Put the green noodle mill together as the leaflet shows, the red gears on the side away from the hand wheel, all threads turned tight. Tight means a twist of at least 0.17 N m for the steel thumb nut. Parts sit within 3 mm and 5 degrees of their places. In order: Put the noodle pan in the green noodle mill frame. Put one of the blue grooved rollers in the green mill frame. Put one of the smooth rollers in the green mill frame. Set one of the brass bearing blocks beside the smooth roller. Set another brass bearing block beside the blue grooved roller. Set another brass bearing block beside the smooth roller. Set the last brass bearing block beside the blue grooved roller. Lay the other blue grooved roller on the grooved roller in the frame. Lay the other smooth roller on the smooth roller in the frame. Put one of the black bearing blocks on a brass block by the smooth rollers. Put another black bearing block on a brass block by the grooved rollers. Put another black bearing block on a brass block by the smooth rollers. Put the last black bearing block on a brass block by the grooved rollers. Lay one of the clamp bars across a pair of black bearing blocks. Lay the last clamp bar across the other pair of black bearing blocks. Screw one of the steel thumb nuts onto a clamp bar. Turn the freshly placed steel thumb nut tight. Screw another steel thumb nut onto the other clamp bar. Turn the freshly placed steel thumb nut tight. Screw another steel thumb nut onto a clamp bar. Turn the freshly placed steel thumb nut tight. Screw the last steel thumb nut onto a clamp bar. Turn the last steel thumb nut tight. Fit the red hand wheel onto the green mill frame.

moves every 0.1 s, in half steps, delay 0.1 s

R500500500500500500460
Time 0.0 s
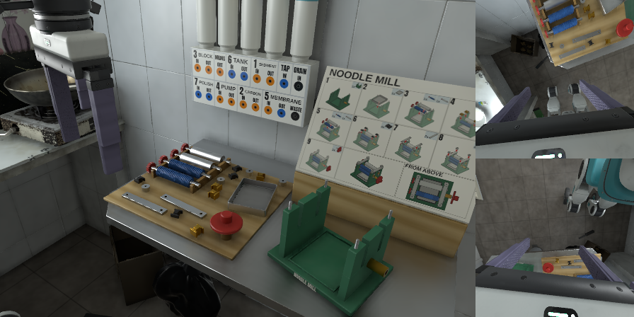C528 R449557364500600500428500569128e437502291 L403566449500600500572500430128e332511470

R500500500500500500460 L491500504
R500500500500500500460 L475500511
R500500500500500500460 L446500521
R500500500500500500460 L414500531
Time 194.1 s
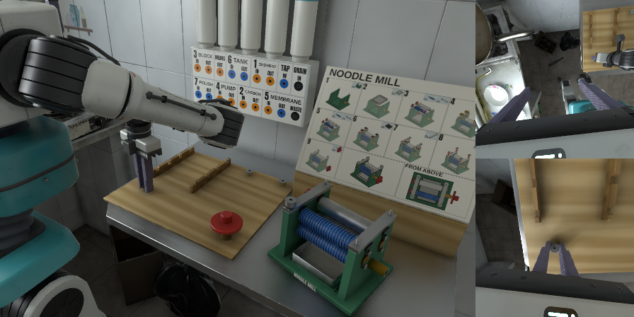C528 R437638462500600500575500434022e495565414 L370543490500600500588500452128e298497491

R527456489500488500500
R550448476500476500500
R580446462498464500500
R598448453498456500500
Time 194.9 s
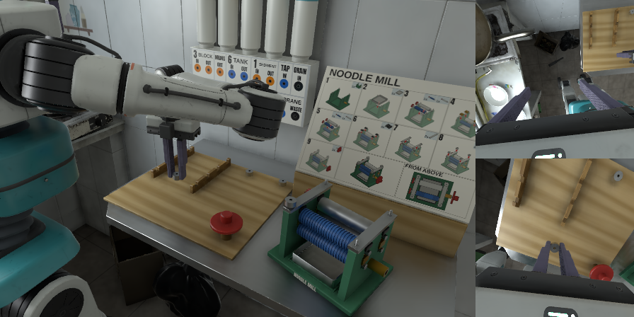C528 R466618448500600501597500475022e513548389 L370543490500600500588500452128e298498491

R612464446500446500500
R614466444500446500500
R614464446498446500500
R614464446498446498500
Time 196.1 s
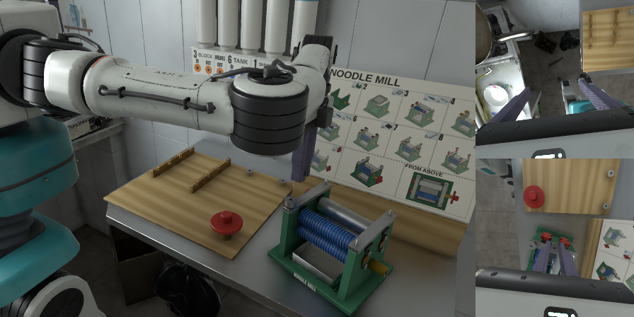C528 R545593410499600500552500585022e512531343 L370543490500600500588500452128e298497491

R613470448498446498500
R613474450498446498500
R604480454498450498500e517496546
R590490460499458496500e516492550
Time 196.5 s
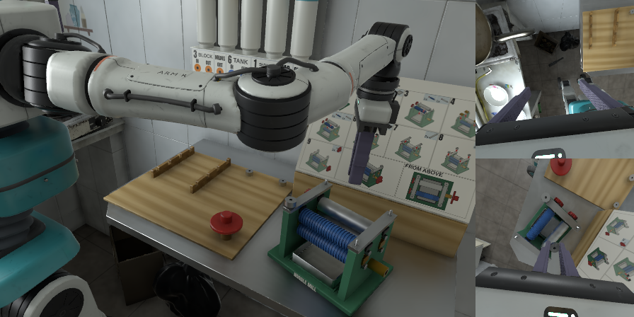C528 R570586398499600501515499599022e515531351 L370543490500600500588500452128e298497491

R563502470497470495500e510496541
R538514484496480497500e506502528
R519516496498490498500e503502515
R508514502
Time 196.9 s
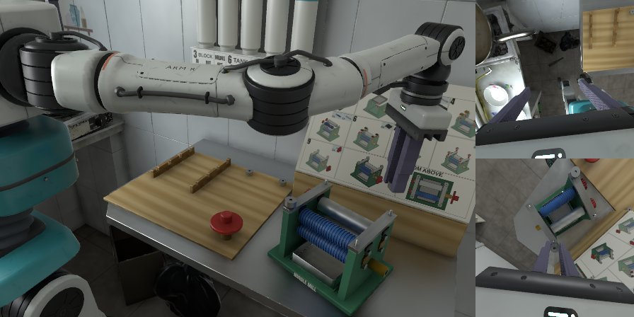C528 R582587392500600500494500600022e516530358 L370543490500600500588500452128e298498491

hold
R500502500
hold
hold
hold
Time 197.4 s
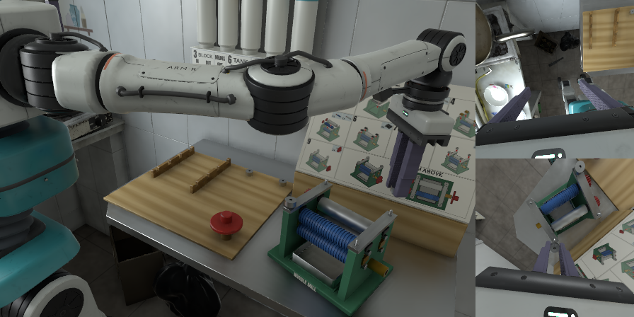C528 R583589392500600500494500600022e516531358 L370543490500600500588500452128e298497491

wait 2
R500514500
R500530500
R500540498
R500544498
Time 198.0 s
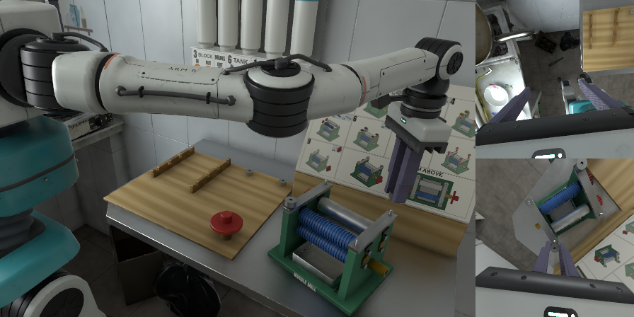C528 R583593392500600500494500600022e516531358 L370543490500600500588500452128e298497491

R500534500
R500520500
R500514500
R500512500
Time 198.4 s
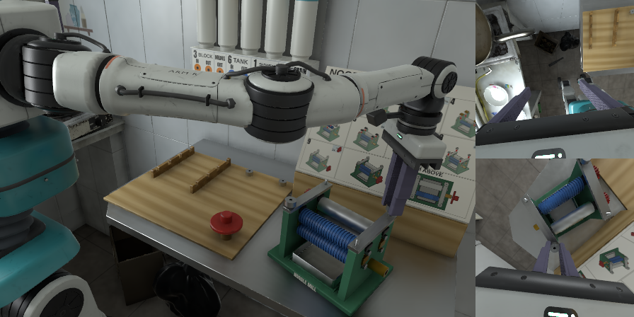C528 R583600392500600500494500600022e516533357 L370543490500600500588500452128e298497491

hold
hold
hold
R500502500500550500500
R500502500500600500500
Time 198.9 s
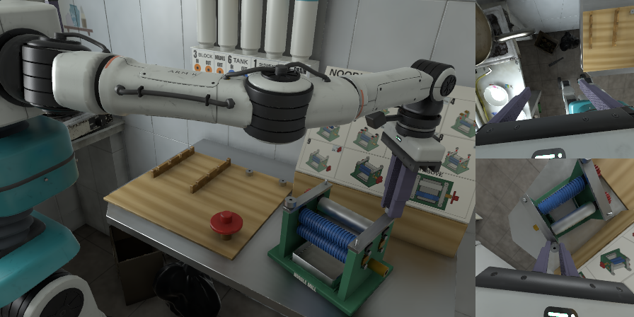C528 R583601392500600500494500600022e516534358 L370543490500600500588500452128e298497491

R500502500500616500500
R500502500500616500500
R500502500500616500500
R500502498500618500500
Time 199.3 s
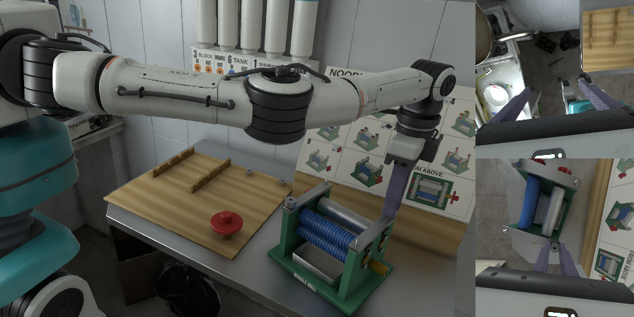C528 R583601392500600500577500564022e516534358 L370543490500600500588500452128e298497491

R498502498500618500500
R498502498500616500500
R496502497500616500500
R496502497500616500500
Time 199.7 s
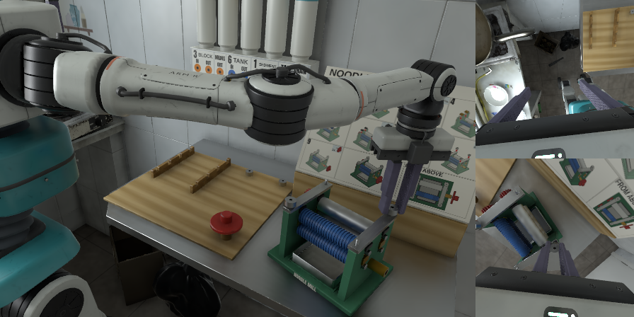C528 R583601392500600500600500491022e516534358 L370543490500600500588500452128e298497491

R496502497500616500500
R495502497500618502500
R494502499500618502500e500496498
R494502499500616502500
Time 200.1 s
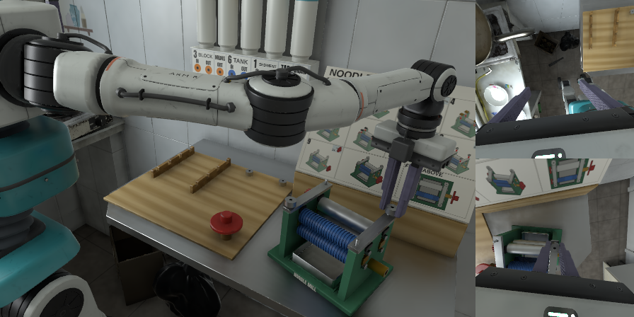C528 R584601392501600500545500411022e516534358 L370543490500600500588500452128e298498491

R494502499500616502500
R494502501500616502500
R494502501500616502500
R494502501502616502500
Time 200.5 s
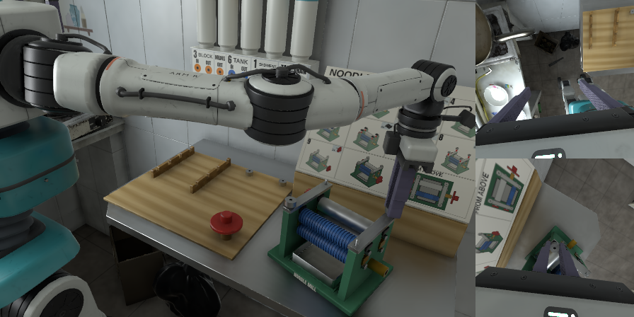C528 R584601392501600500469500405022e516534358 L370543490500600500588500452128e298498491

R493502503502616502500
R493502503500616502500
R495502503500616500500
R495502503502616500500
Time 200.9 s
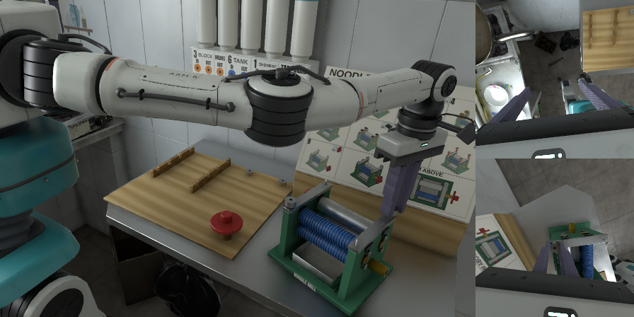C528 R583601391501600500406501465022e516535358 L370543490500600500588500452128e298498491

R497502504502616500500
R497502504500608500511
R497502504500568500500
hold
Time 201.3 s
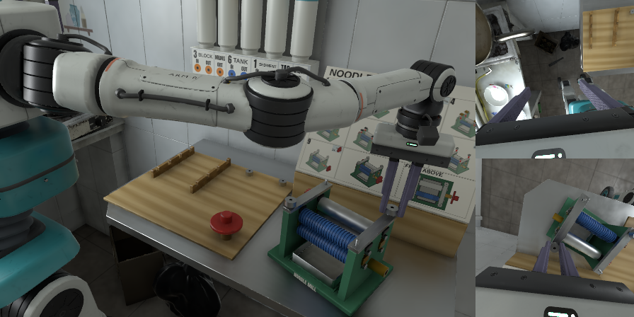C528 R583601391501600499413501550022e516535358 L370543490500600500588500452128e298498491

R499502504502502500500
hold
hold
R500498500500492500500
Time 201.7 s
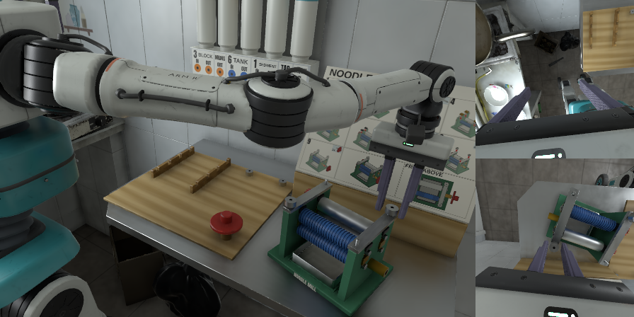C528 R583601392500600500419500558033e516535357 L370543490500600500588500452128e298498491

R500498500500450500500
R500500500500406500500e500490498
R500500500500388500500
R500500500500384500500
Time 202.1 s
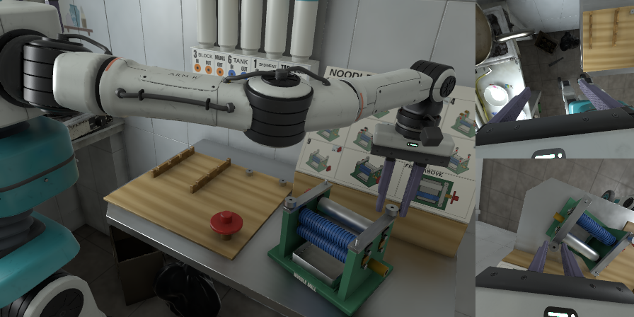C528 R583601392500600500401500513033e516534357 L370543490500600500588500452128e298497491

R500500500500382500500
R500500500500382500500
R500500500500384500500
R500500500500384500500
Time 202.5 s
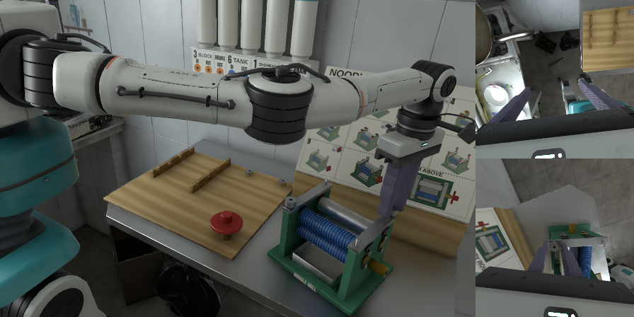C528 R583601392500600500421500439033e516534358 L370543490500600500588500452128e298497491

R500500500500384500500
R500500500500384500500
R500500500500382500500
R500500500500382500500
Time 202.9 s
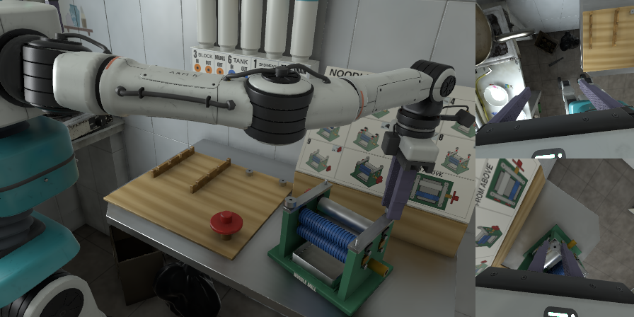C528 R583601392500600500498500400033e516534358 L370543490500600500588500452128e298497491

R500500500500384500500
R500500498502384500500
R500500498502384500500
R500500500500384500500
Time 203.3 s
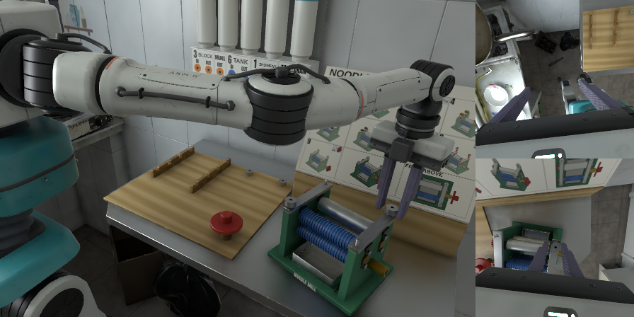C528 R583601392500600500577500436033e516534357 L370543490500600500588500452128e298497491

R500500502500384500500
R500500502500384500500
R500500500500382500500
R500500498500382500500
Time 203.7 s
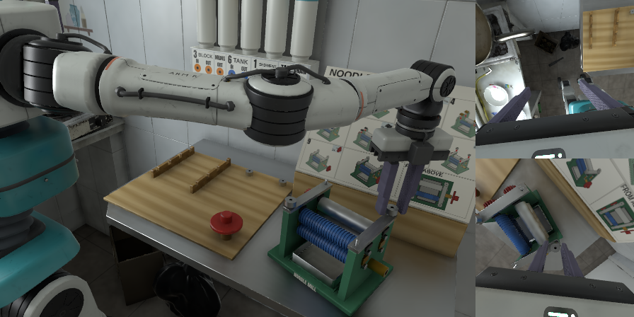C528 R583601392500600500598500520033e516534357 L370543490500600500588500452128e298497491

R500500498500384500500
R500500500500384500500
R500500500500384500500
R500500500500392500479
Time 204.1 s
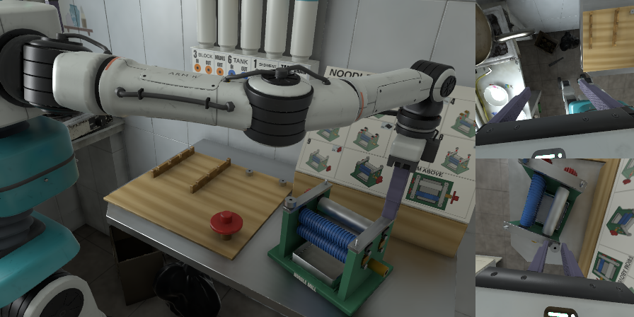C528 R583601392500600500534500594033e516535357 L370543490500600500588500452128e298497491

R500500500500432500500
hold
hold
hold
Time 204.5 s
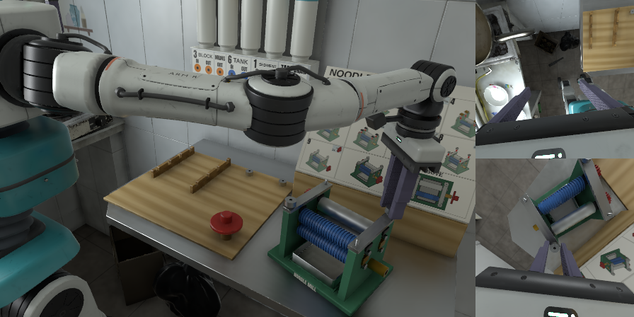C528 R583601392500600500494500600023e516535357 L370543490500600500588500452128e298497491

hold
R500500500500508500500
R500500500500550500500e502492500
R500500500500594500500
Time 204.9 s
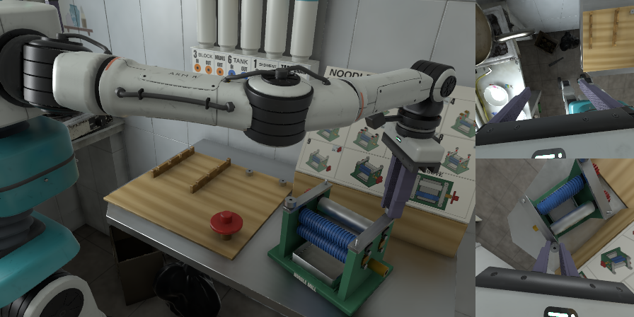C528 R583601392500600500511500599023e516534357 L370542490500600500588500452128e298497491

R500500500500612500500
R500500500500616500500
R500500500500618500500
R500500498500618502500
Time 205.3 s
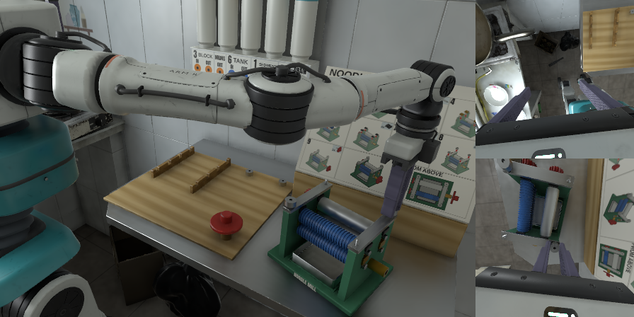C528 R583601392501600500584499555023e516534357 L370543490500600500588500452128e298497491

R498500498500616502500
R498500500500616500500
R498500498500616500500
R496500497500616500500
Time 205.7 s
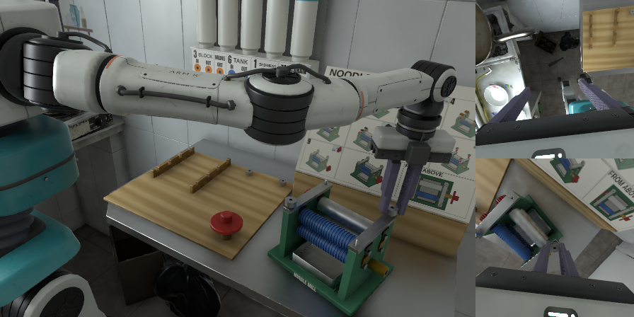C528 R583601392501600501598499480022e516534358 L370543490500600500588500452128e298497491

R496500499498618502500
R496500499500618502500
R496500499500616502500
R494500499500616502500
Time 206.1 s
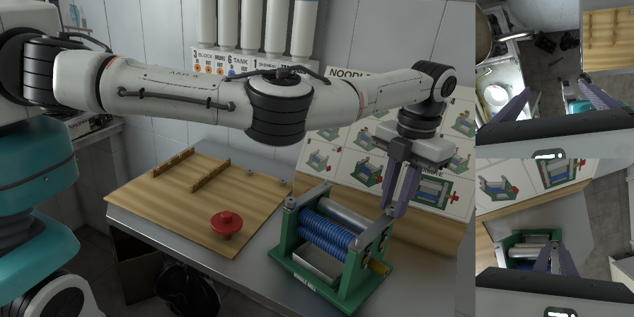C528 R584601392501600500545500411022e516535358 L370543490500600500588500452128e298497491

R494500499500616502500
R494500501500616502500
R494500501500616502500
R494500501500616502500e500492498
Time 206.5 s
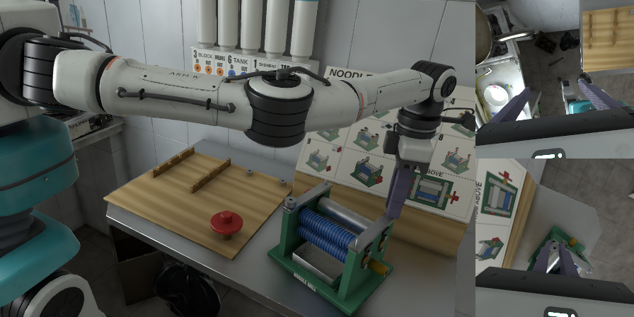C528 R584601392501600500448500414022e516535358 L370543490500600500588500452128e298497491

R496500501500618502500
R495500503502618502500
R495500503500616500500
R495500503500616500500
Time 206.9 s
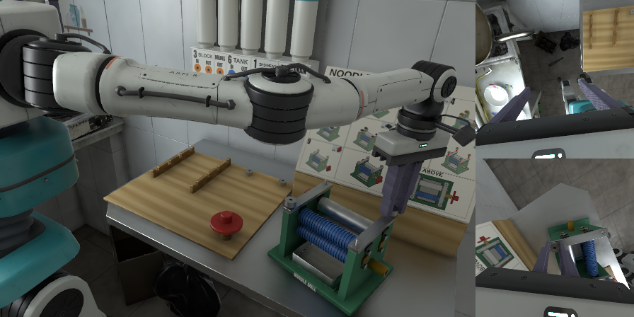C528 R583601391501600500401501488022e516534357 L370542490500600500588500452128e298498491

R497500504502616500500
R497500504500608500500
R497500504500566500500
R497500504502522500500
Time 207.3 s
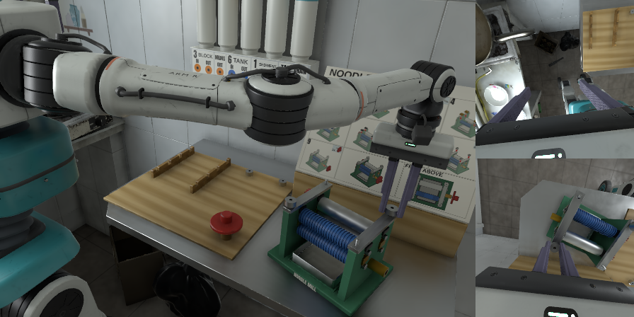C528 R583601392501600500416501555022e516534358 L370543490500600500588500452128e298498491

hold
hold
R497500504500498500511
hold
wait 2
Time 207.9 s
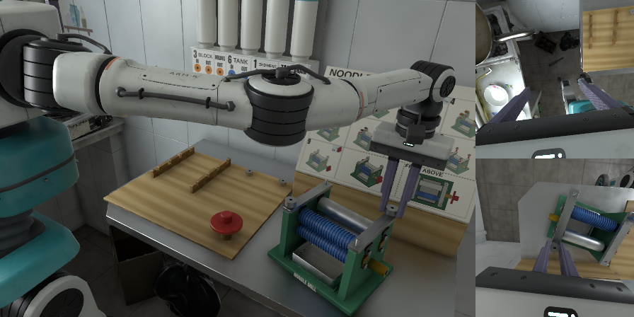C528 R583601392501600500419501558022e516534357 L370543490500600500588500452128e298498491

R500500500
hold
R502500498500474500500
R500500500500426500500
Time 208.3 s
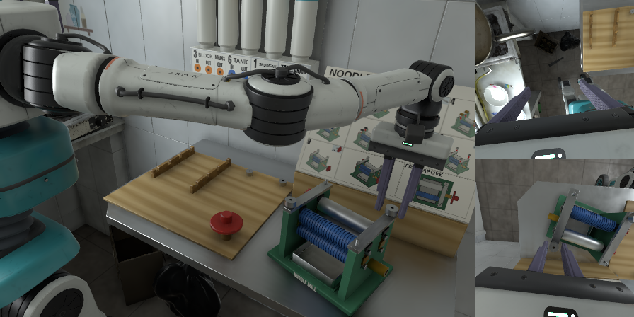C528 R583601392501600500419501558033e516534357 L370543490500600500588500452128e298498491

R500500502500394500500
R500500500500384500500
R500500500500384500500
R500500500500384500500
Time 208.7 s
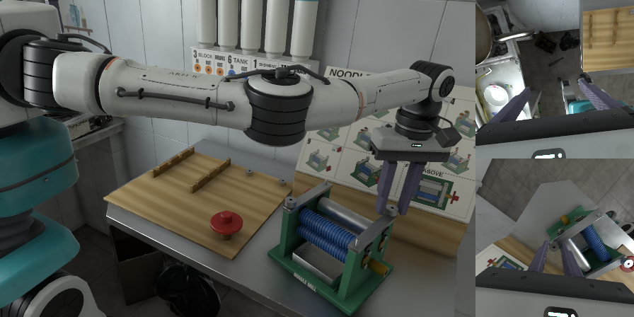C528 R583601392501600500400501491033e516535357 L370543490500600500588500452128e298498491

R500500500500382500500
R500500500500382500500
R500500500500384500500
R500500500500384500500
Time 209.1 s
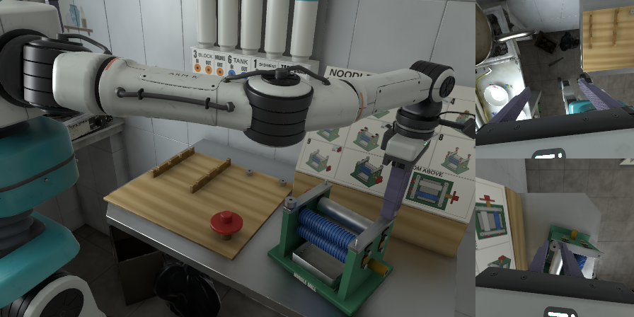C528 R583601392501600500445500416033e516535357 L370543490500600500588500452128e298498491

R500500500500384500500
R500500500500384500500
R502500500500384500500
R502500500500382500500
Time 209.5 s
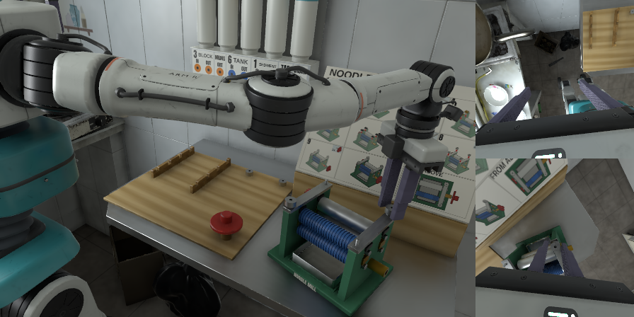C528 R583601392500600500542500409033e516535358 L370543490500600500588500452128e298498491

R500500500500382500500
R498500500500384500500e501492496
R500500498500384500500
R500498500500384500500
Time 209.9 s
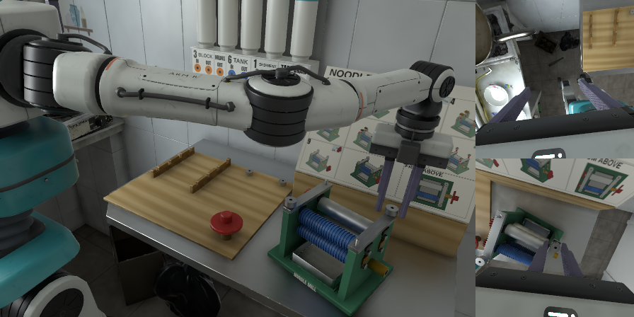C528 R583601392501600500597499476033e516534357 L370543490500600500588500452128e298498491

R500500500500384500500
R500500500500384500500
R500500500500384500500
R500500500500382502500
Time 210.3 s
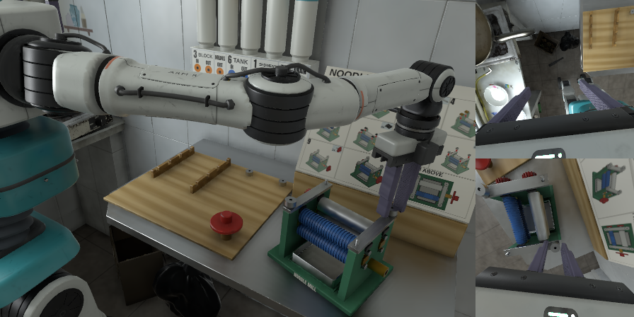C528 R583601392501600500579499561033e516534357 L370543490500600500588500452128e298498491

R500500500500382502500
R500500502500384500500
R500500500500410500479
R500500498500458500500
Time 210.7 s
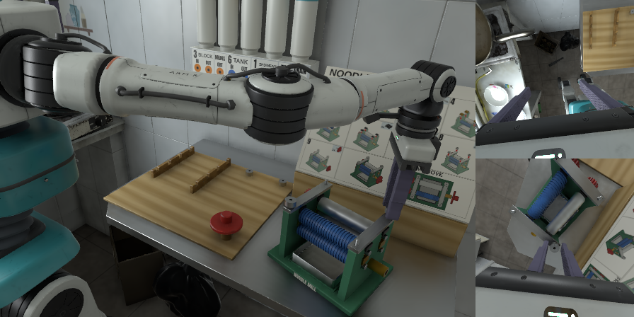C528 R583601392500600500504500600033e516534358 L370543490500600500588500452128e298498491

R500500500
hold
R500500500500500500500
hold
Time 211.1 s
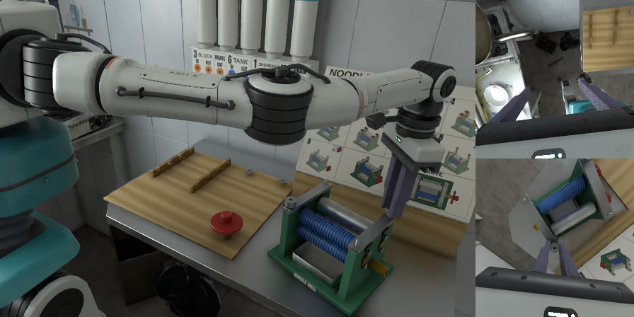C528 R583601392500600500494500600023e516534358 L370543490500600500588500452128e298498491

R500500500500526500500
R500500500500574500500
R500500500500606500500
R500500500500616500500
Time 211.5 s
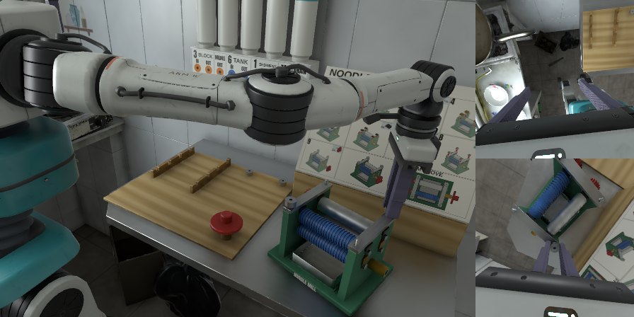C528 R583601392500600500531500595023e516534358 L370543490500600500588500452128e298498491

R500500500500618500500
R500500500500618500500
R498500498500616500500
R498500498500616500500
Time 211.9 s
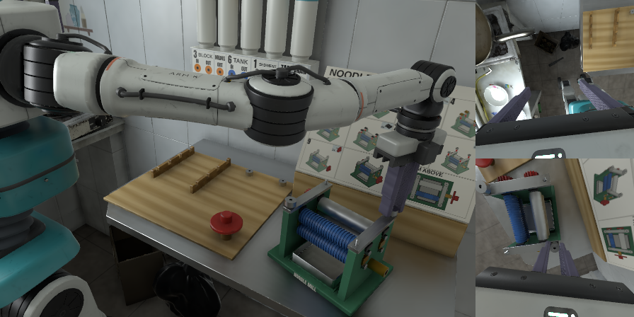C528 R583601392500600500594500535023e516535358 L370543490500600500588500452128e298498491

R498500498500616500500e501494496
R496500497498616500500
R496500497500618502500
R496500499500618502500
